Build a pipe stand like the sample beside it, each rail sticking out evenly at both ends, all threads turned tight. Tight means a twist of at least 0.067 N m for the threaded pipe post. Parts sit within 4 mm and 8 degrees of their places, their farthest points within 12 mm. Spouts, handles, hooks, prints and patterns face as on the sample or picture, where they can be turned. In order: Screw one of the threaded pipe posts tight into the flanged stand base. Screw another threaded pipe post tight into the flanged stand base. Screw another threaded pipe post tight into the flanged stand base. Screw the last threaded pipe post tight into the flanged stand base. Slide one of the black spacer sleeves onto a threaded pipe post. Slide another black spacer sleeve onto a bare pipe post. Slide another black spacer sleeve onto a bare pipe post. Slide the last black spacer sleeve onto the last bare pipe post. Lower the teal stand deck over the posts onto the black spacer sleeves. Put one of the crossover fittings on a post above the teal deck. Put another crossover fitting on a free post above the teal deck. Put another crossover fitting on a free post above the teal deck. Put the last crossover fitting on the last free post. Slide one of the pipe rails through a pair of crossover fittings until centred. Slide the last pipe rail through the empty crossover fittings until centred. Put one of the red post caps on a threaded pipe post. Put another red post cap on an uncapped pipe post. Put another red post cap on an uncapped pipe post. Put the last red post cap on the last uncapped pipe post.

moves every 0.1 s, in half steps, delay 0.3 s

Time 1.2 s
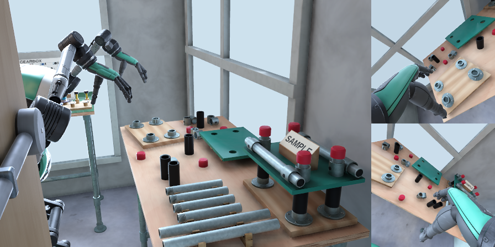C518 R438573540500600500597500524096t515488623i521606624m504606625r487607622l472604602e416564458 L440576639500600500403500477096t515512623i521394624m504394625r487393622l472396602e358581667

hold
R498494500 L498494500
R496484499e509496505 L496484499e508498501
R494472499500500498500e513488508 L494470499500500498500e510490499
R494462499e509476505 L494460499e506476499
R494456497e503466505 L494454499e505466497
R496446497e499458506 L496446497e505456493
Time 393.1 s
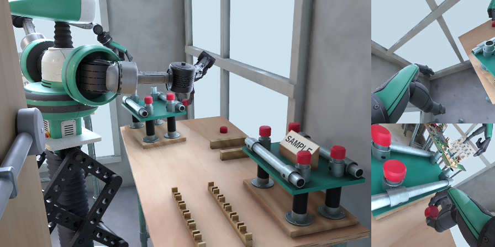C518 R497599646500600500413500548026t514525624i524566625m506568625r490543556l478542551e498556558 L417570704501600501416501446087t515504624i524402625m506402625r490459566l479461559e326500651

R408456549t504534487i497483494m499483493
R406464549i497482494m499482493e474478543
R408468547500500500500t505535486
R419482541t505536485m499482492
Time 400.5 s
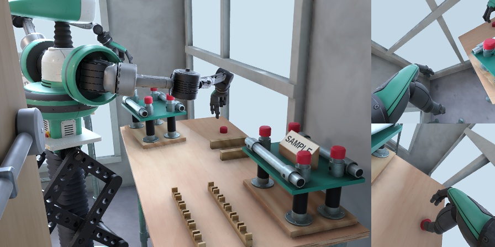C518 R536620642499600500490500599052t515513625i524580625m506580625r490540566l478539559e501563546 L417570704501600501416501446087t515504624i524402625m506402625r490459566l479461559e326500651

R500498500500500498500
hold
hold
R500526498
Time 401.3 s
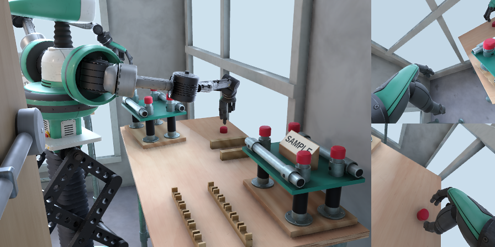C518 R543629640500600500498500600052t515513625i524580625m506580625r490540566l478539559e499567548 L417570704501600501416501446087t515504624i524402625m506402625r490459566l479461559e326500651

R498510500
R500500500
hold
Rt500502499i500497500m500498500
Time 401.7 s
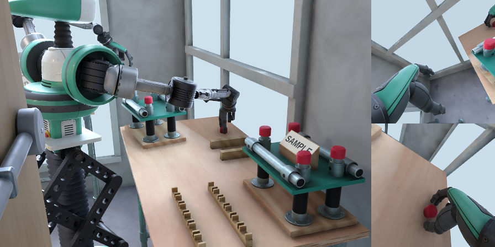C518 R543637640499600500498500600052t515513625i524580625m506580625r490540566l478539559e498571550 L417570704500600500416501446087t515504624i524402625m506402625r490459566l479461559e326500651

Rt500505499i500495500m500496500
Rm500496500
Rt500504500i500495500m500496500
Rt500504500i500495500m500496500
Rm500496500
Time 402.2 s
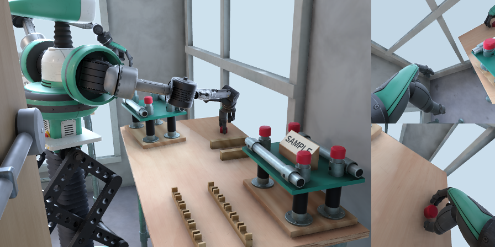C518 R543637640500600500498500600048t515515624i524578625m506578625r490540566l478539559e498571550 L417570704501600501416501446087t515504624i524402625m506402625r490459566l479461559e326500651

Rt499504500i500496500m500496500
Ri500496500m500496500
Rt500503500i500496500m500496500
Rt500503500i500496500m500496500
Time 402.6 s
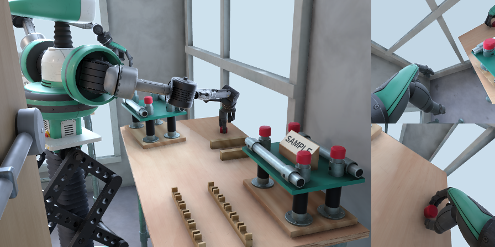C518 R543637640500600500498500600037t516520624i524572625m506573625r490540566l478539559e498571550 L417570704501600501416501446087t515504624i524402625m506402625r490459566l479461559e326500651

Rt500501500i500496500m500496500
Ri499500500m500501500
Rt501516497i499494498m500494498r500500499l501500499
Rt503532490i498487496m499487495r500500497l501500497
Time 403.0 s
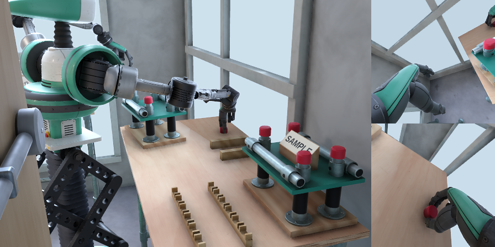C518 R543637640500600500498500600031t515522624i524568625m506569625r490540566l478539559e498571550 L417570704501600501416501446087t515504624i524402625m506402625r490459566l479461559e326500651

Rt505541483i498480493m499481492
Rt505538484r500500497
Rt505539483i497478492m500479491r500500497l500500498
Rl500500498
Rr500500497l501501498
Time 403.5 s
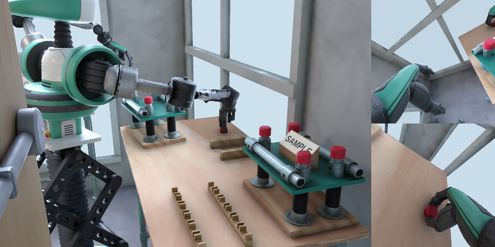C518 R543637640500600500498500600026t515526624i524567625m506568625r490540563l479539557e498571550 L417570704501600501416501446087t515504624i524402625m506402625r490459566l479461559e326500651

R500494500r500500497l501501498
R496474499
R490450501t504536485i497480493m498481492r500501498l500500498
R467436505t503529490i497484496m499485495r500501498l500500498e522466463
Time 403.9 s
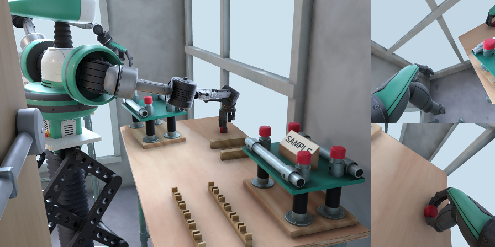C518 R543637640500600500498500600026t515526624i524567625m507568625r490540560l479540554e498570550 L417570704501600501416501446087t515504624i524402625m506402625r490459566l479461559e326500651

R442432510t503528490e522460457
R422434511t504530489i497484495m500485494r499501499l500501499
R415432512t505534486i497481493m499482492r499501499
R413436512t505537484i497479492m499480491
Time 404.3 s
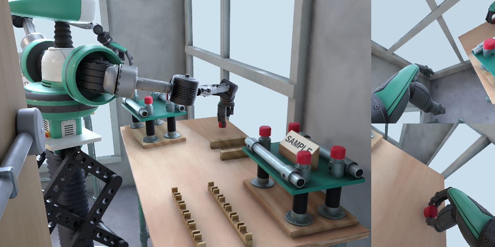C518 R540628641500600500498500600026t515526624i525566625m506567625r491541558l479540552e501566545 L418570704500600501416501446087t515504624i524402625m506402625r490459566l479461559e326500651

R415436512t505539483i497478492r500502499l500501499
R415438512m500480491
R415436512
R413436512e501464506
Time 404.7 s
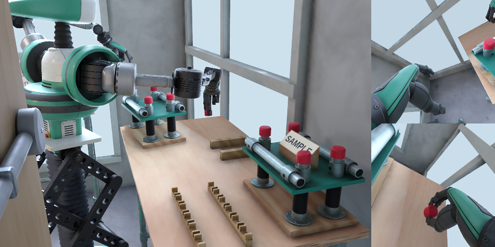C518 R520613643500600500499500600026t515526624i525566625m505567625r490542556l479541551e504557537 L417570704501600501416501446087t515504624i524402625m506402625r490459566l479461559e326500651

R413436512
R413438512
R411442513500500502500
R409450515t507539483i495479492
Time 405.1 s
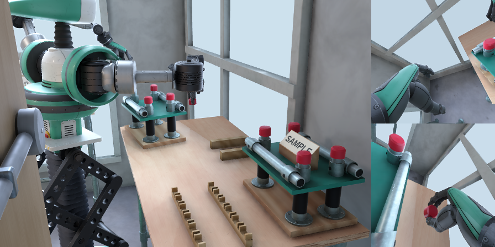C518 R505601645501600500499500600026t514526624i526566625m506567625r490543556l478542551e505552537 L417570704500600500416501446087t515504624i524402625m506402625r490459566l479461559e326500651

R405460514
R401466514e488472539
R399472514e486470540
R397478515e483474546
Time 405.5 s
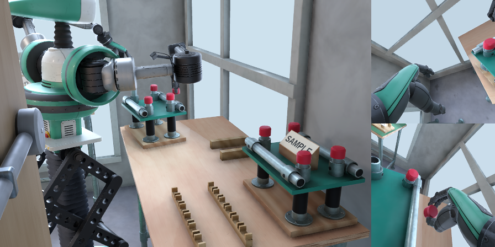C518 R484588648500600500499500600026t514526624i525566625m506567625r490543556l478542551e503545542 L417570704500600501416501446087t515504624i524402625m506402625r490459566l479461559e326500651

R395486515
R395492515
R399496516
R413502512500500502500
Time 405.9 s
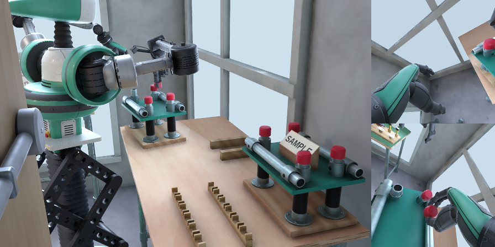C518 R462583651500600499499501600026t515525624i525566625m506567625r490543556l478542551e500540552 L417570704500600501416501446087t515504624i524402625m506402625r490459566l479461559e326500651

R432506508
R463504505
R488502500
Re498490500
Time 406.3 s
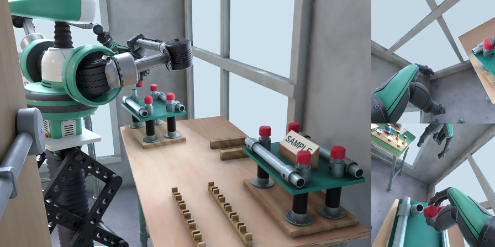C518 R442583654500600499499501600026t515525624i525566625m506567625r490543556l478542551e495538562 L417570704500600501416501446087t515504624i524402625m506402625r490459566l479461559e326500651

hold
hold
R500506502500500502500
R502512502499500504500
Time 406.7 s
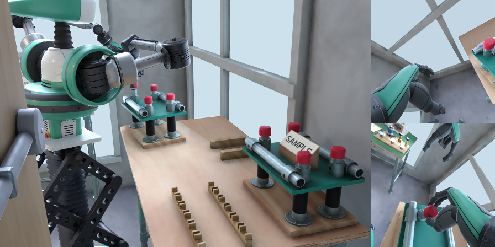C518 R439583654500600499499501600026t515525624i525566625m506567625r490543556l478542551e494537563 L417570704500600501416501446087t515504624i524402625m506402625r490459566l479461559e326500651

R502516500499500504500
R502516500t507539482
R500518500
R500520500
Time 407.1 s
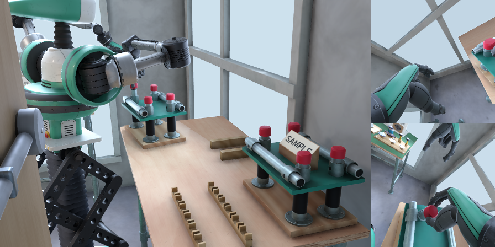C518 R439585654498600499499501600026t515525624i525566625m506567625r490543556l478542551e494538563 L417570704501600501416501446087t515504624i524402625m506402625r490459566l479461559e326500651

R500528498
R500538500
R500546500t504539483i496480493m499481492
R500552498
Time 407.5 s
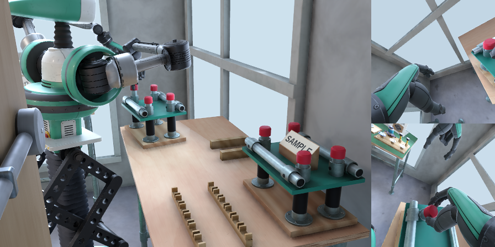C518 R439587655497600500499500600026t516525624i525566625m506567625r490543556l478542551e495540563 L417569704501600501416501446087t515504624i524402625m506402625r490459566l479461559e326500651

R500554498
R502550498
R502524502500500500500
hold
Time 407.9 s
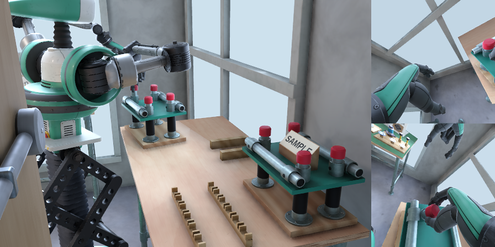C518 R439590655497600501499499600026t516525624i524565625m505566623r490543556l478542551e495542563 L417569703501600501416501446087t515504624i524402625m506402625r490459566l479461559e326500651

hold
hold
R502532502
R502540502
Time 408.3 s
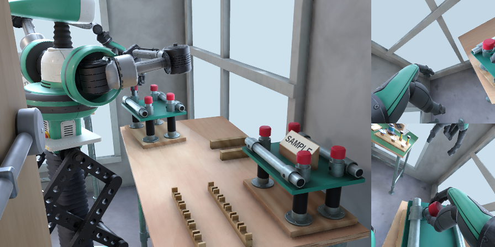C518 R439593654497600500499500600017t517530622i523563624m505563623r490543556l478542551e495543563 L417569703501600501416501446087t515504624i524402625m506402625r490459566l479461559e326500651

hold
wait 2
R502522502
R502506502t502527490i498488496m500490496
R502502502t501509498i499495499m500496499
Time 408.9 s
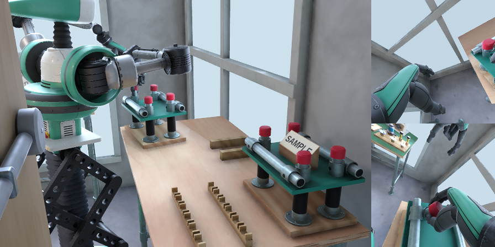C518 R439593654497600501499499600017t516530622i523562624m505562623r490543556l478542551e495544563 L417569703501600501416501446087t515504624i524402625m506402625r490459566l479461559e326500651

R502502502t500499500i500501500m500500499
Rt500499500m500501500
Rt500499500i500502500m500502500
Rt500499500i500502500m500503500
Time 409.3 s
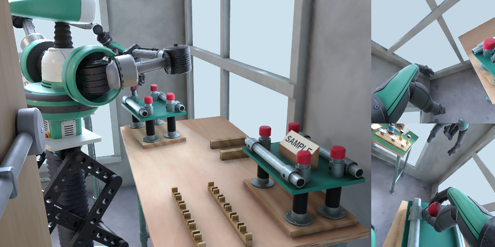C518 R439593654497600499499501600019t517529623i523563625m505562623r490543556l478542551e495543563 L417570704501600501416501446087t515504624i524402625m506402625r490459566l479461559e326500651

Rt500495500i500506500m500507500r500499501l500499501
Rt499487500i500512500m500513501r500499502
Rt499487501i500512501m501512502r500498506l501498505
Rt499491501i500509501m501509502r500499504l500499504
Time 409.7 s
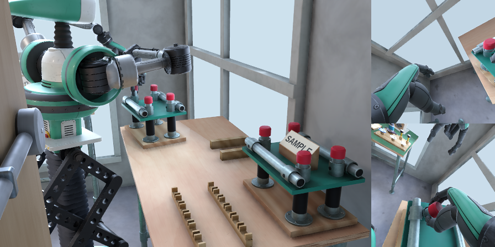C518 R439593655497600499499501600026t517525623i523566625m505566623r490543556l478542551e495544563 L417570704501600501416501446087t515504624i524402625m506402625r490459566l479461559e326500651

Rt499497501r500497505l501498506
R500498500r500498504
R500494502494500501500t500501500l501499504
R501488504486500502500l500500502
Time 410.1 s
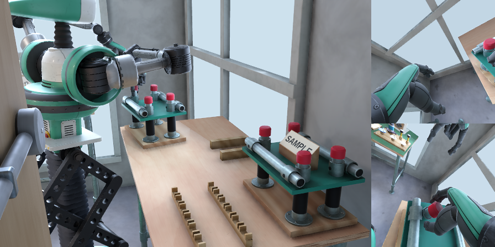C518 R439593655497600499499501600050t515513624i524578626m506578625r490541561l478540555e495544563 L417570704501600501416501446087t515504624i524402625m506402625r490459566l479461559e326500651

R501482506475498502500r500501501
R501478506469498502500r500501501
R499478506469500502500r500501501
R497480506475500502500r500501501e473484530
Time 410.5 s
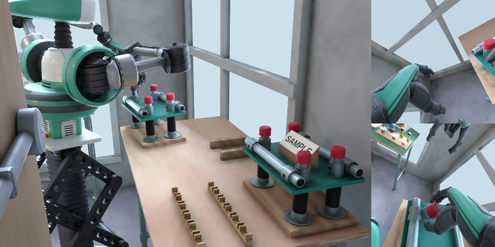C518 R439592655496600492499508600050t515514624i524579626m506579625r490539564l479539559e494543565 L417570704501600501416501446087t515504624i524402625m506402625r490459566l479461559e326500651

R497486504486500502500e481488521
R500494500494500501500e493494507
Re497498504
hold
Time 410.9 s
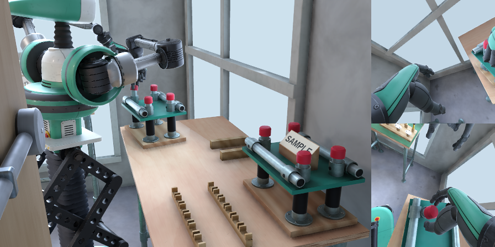C518 R439587656495596473498527596050t515514624i524579626m506579625r490540565l479539559e488539572 L417570704501600501416501446087t515504624i524402625m506402625r490459566l479461559e326500651

hold
Rt500501500i500499500m500499500
Rt500505500i500495500m500495500
hold
Rt500505500i500495500m500495500
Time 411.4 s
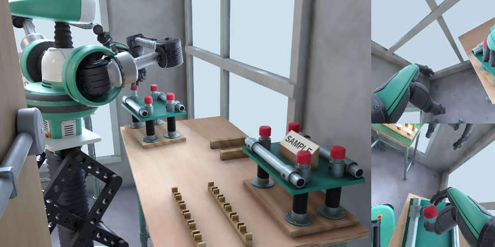C518 R439587655494596471498529596050t515514624i524579626m506579625r490541566l479539559e487538573 L417570704501600501416501446087t515504624i524402625m506402625r490459566l479461559e326500651

Rt500504500i500494500m500495500
Rt500504500i500494500m500495500
Ri500494500m500495500
Rt500503500i500494500m500495500
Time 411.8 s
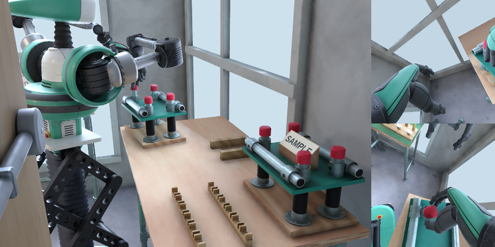C518 R439587655494596471498529596039t515519624i524574626m506574625r490541566l479539559e487538573 L417570704501600501416501446087t515504624i524402625m506402625r490459566l479461559e326500651

Rt500504500i500499500m500500499
hold
Rt500510498i499493498m500494498
Rt502524493i498484496m499486496r500500497l500501498
Rt503534487i497479493m499481493l501500497
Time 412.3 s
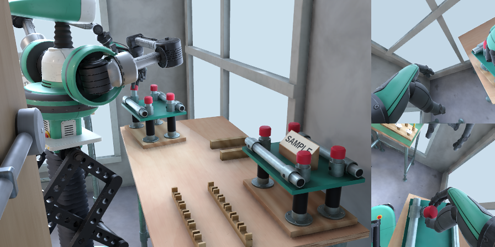C518 R439587656494596471498529596031t515523624i524568626m506570625r490541566l479539559e487538573 L417570704501600500416501446087t515504624i524402625m506402625r490459566l479461559e326500651

Rl501501497
Rt503535486i497479493m500482493r500500497l501501498
Rm500482493l500500498
Rt504536485i498478492r500500497l500500498
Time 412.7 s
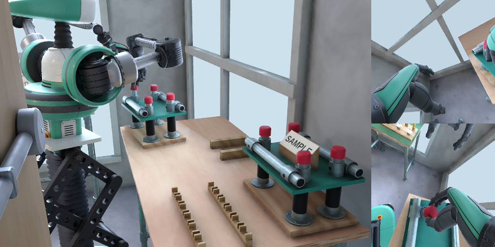C518 R439587655494596471498529596026t515525624i523566626m505567625r490540563l479539557e487538573 L417570704501600500416501446087t515504624i524402625m506402625r490459566l479461559e326500651

Rm500481492r500500497l500500498
Rt504537484m500480492l500501498
R500498498t504539483i496477491m500479491r499501497l500501498
R498496498506500499500i495477491l500501498
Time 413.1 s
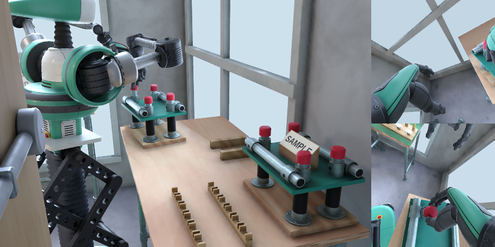C518 R439587655494596471498529596026t515526624i525566626m505567625r491540560l479540554e487538573 L417570704501600501416501446087t515504624i524402625m506402625r490459566l479461559e326500651

R499492496515498496500l500501498
R497486493521498495500
R497484492523500493500r500501499
R497478492525500494500
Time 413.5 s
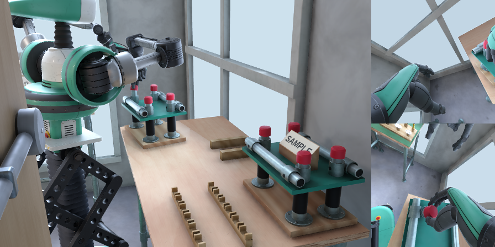C518 R439587655495596474498526597026t515526624i525566626m506567625r490541557l478541552e488538572 L417570704500600500416501446087t515504624i524402625m506402625r490459566l479461559e326500651

R497476492525500494500
R499486492519500495500
R501496496513500496500
R500498500506500499500
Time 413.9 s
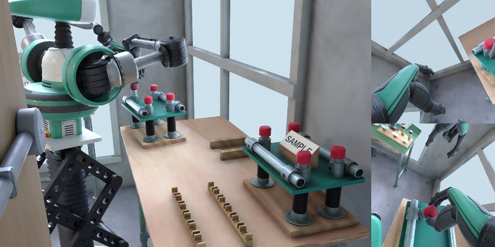C518 R439584655500600493499507600026t514526624i524566626m506568626r490542556l478542551e492537566 L417570704501600500416501446087t515504624i524402625m506402625r490459566l479461559e326500651

hold
hold
hold
R500506498t506538483r500501499
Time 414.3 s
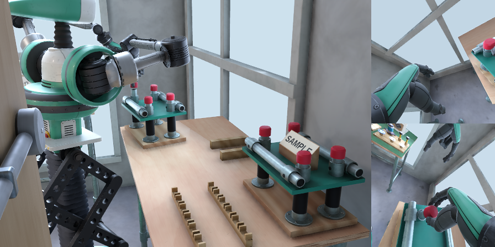C518 R439583655502600499499501600026t514526624i524566626m506568626r490542556l478542551e493537564 L417570704501600500416501446087t515504624i524402625m506402625r490459566l479461559e326500651

R500510498
R500514498502500500500
R500514500
R500514500
R498512500
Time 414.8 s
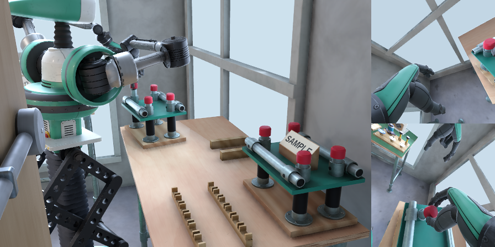C518 R439585654502600499499501600026t515526624i524566626m506568626r490543556l478542551e494538564 L417570704501600501416501446087t515504624i524402625m506402625r490459566l479461559e326500651

R498512498
R500514500
hold
hold
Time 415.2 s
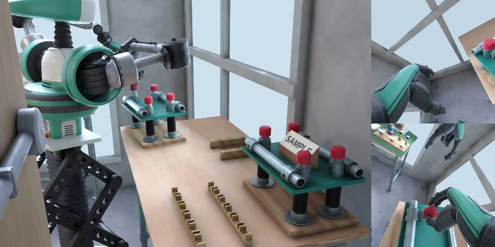C518 R439586654502600500499500600026t515526624i524566626m506567625r490543556l478542551e494539564 L417570704501600501416501446087t515504624i524402625m506402625r490459566l479461559e326500651

R500518498
R500522498t506539482m499480491e500500500
R500522498
hold
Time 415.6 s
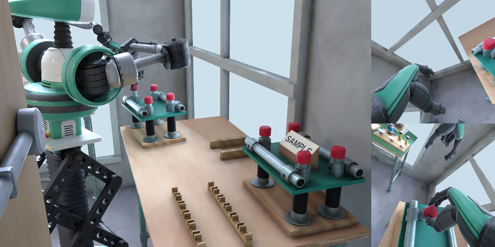C518 R439587654502600501499499600026t515525624i524566625m506567625r490543556l478542551e494539564 L417570704501600501416501446087t515504624i524402625m506402625r490459566l479461559e326500651

Rt505539483i497478492
hold
R500518498496502499500
R500518498496512499500
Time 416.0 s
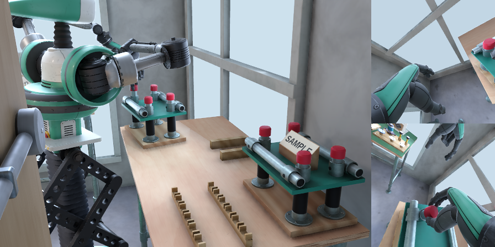C518 R439587654502600501499499600026t515525624i524565625m506567625r490543556l478542551e494538564 L417570704501600501416501446087t515504624i524402625m506402625r490459566l479461559e326500651

R500518498498524500500
R500518498498532500500
R500518498498534500500
R502518498498534500500
R502518498498532500500
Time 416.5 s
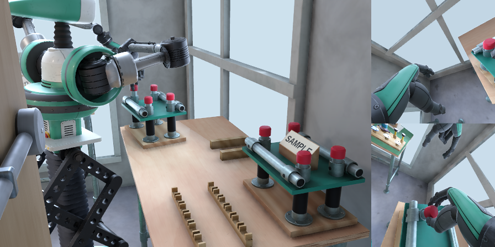C518 R439587654502600501507499600025t513525623i526565625m506567625r490543556l478542551e493537565 L417570704501600501416501446087t515504624i524402625m506402625r490459566l479461559e326500651

R502516498498522500500t513539484i495481493m499478491
R504516499
Rt517539484
hold
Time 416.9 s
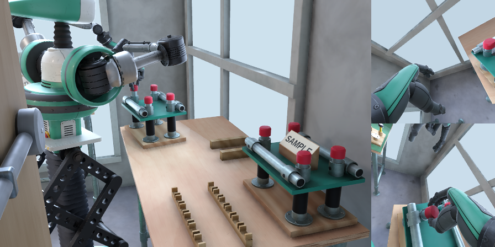C518 R438588654502600501530499595024t508526623i526563625m506568625r490543556l478542551e490536568 L417570704501600501416501446087t515504624i524402625m506402625r490459566l479461559e326500651

Rt518539483m498477490
R505516497500498500500
R503514496502496500500
R503514496506492501500t516540482i494480492m499478490
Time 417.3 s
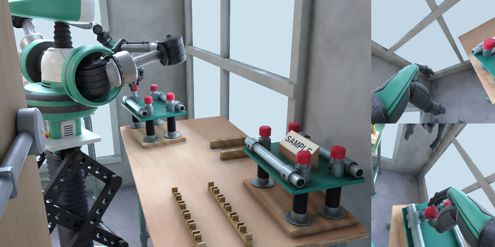C518 R439588654502600501533498594024t508526623i526563625m507568625r490543556l478542551e490536569 L417569704501600501416501446087t515504624i524402625m506402625r490459566l479461559e326500651

R505512495508490503500
R503512494508490503500
R503510494508490503500
R503508494508490501500e513502480
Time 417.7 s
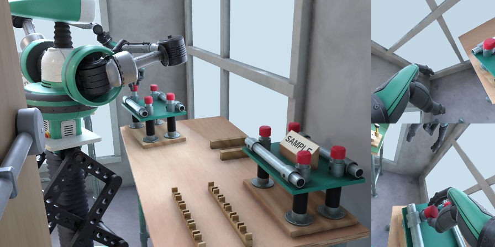C518 R439588654502600504529496595025t511525623i526564625m507567625r490543556l478542551e491537567 L417570704501600501416501446087t515504624i524402625m506402625r490459566l479461559e326500651

R503508496506494501500t513540482i496477491e508502487
R501508496504498501500
hold
R500508498
